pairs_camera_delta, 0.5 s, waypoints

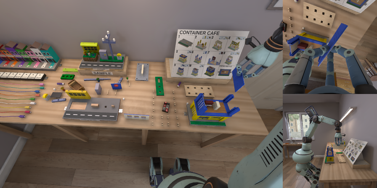R 481 -96 574, -3 52 85, 96 24 -12, 1, tips 0 -10 147, 6 5 146, -5 5 146. Base. Camera 1448, 0 -54 -84

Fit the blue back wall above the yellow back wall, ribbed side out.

position x=-52 y=+22 z=-33 rotation rx=+0.2 ry=+21.1 rz=+35.1 grip=-1 thumb thumb_x=+0 thumb_y=+11 thumb_z=-5 index index_x=-10 index_y=-7 index_z=-7 middle middle_x=+10 middle_y=-8 middle_z=-7 | base forward=+0 left=+0 turn_left=+0.0
